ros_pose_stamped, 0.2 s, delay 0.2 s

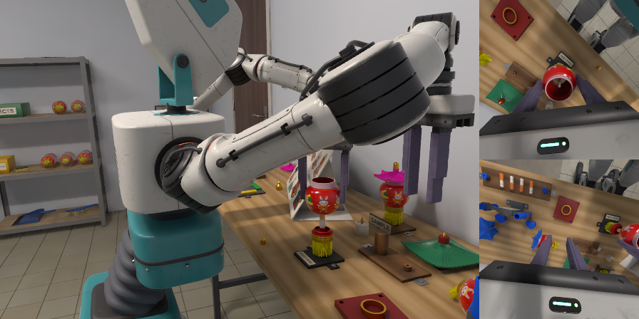R 420 -342 244, 0 0 -100, 0 100 0, 38. L 393 -83 165, 0 1 -100, -71 71 0, 83. Base. Camera -77 -783 443, 34 92 -22, 93 -36 -4
right_pose: {position: {x: 0.4201, y: -0.3423, z: 0.2440}, orientation: {x: -0.001, y: 1.000, z: -0.001, w: 0.001}}
right_gripper: {position: 0.0377}
left_pose: {position: {x: 0.3927, y: -0.0833, z: 0.1651}, orientation: {x: -0.383, y: 0.924, z: 0.002, w: 0.001}}
left_gripper: {position: 0.0830}
base: {forward: 0.0000, left: 0.0000, turn_left: 0.000}

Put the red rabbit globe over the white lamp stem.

right_pose: {position: {x: 0.4199, y: -0.3423, z: 0.2442}, orientation: {x: -0.001, y: 1.000, z: 0.000, w: 0.002}}
left_pose: {position: {x: 0.3924, y: -0.0825, z: 0.1352}, orientation: {x: -0.382, y: 0.924, z: 0.001, w: 0.002}}
left_gripper: {position: 0.0772}
